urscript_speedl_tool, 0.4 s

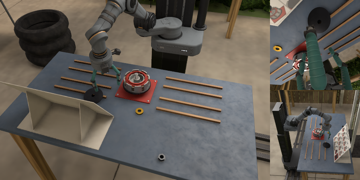R -163 800 864, 1 99 14, -98 -2 19, 116. Base. Camera 893, -1 70 71, 100 2 0

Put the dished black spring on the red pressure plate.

speedl(in_tool([0.064, 0.101, 0.056, 0.03, -0.10, 0.68]), a=5)
rq_move(24)
set_base([0.000, 0.000, 0.000])
